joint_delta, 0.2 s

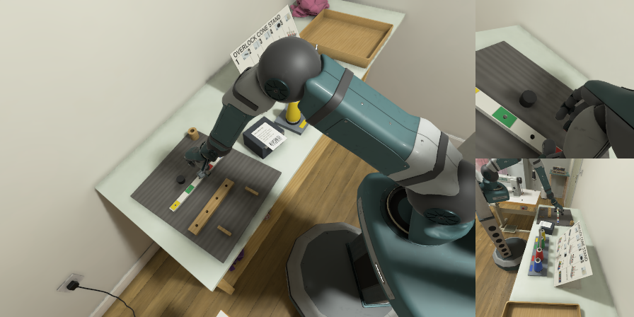R joints 31 54 99 -11 12, 591 -293 862, 7 10 -99, 76 -65 -1, 20, tips 17 23 106, 17 72 108, 6 44 74. Torso joints 719. Base. Camera 380 178 1636, 7 -55 -83, -99 4 -11

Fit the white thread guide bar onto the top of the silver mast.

R490544472479503501t500500500i500500499m500500500 B500500500
